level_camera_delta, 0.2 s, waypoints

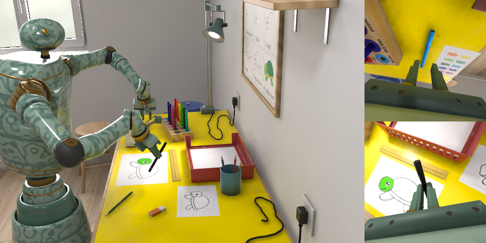R -129 660 1428, 37 85 38, 67 4 -75, 9. L -221 698 1984, 0 90 43, -100 0 -1, 27. Base. Camera 769, -2 35 94, 100 4 0

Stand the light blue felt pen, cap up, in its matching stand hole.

R497482615522499475491 B500500500
